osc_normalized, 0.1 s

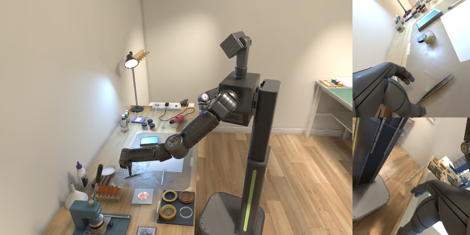R 306 -168 886, 0 0 -100, -40 91 0, 81, tips 13 -11 103, 20 89 104, 5 90 105, -8 33 56, -18 33 50. L 560 420 815, 0 0 -100, -78 62 0, 53, tips 13 -7 105, 20 -71 106, 5 -74 105, -9 -34 55, -18 -33 50. Base. Camera -188 1198 1693, 42 -78 -46, -89 -46 -3

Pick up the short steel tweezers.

[0.000, 0.000, 0.000, 0.000, 0.000, 0.000, -1.00, 0.000, 0.000, 0.000, 0.000, 0.000, 0.000, 0.000, 0.000, 0.000, 0.000, 0.000, 0.000, 0.000, 0.000, 0.000, 0.000, -0.003, -0.030, 0.000, 0.000, 0.000, 0.22, 0.000, -0.023, 0.000, 0.000, 0.023, 0.000, 0.000, 0.022, 0.000, 0.000, 0.000, 0.000, 0.000, 0.000, 0.000, 0.000, 0.000, 0.000]
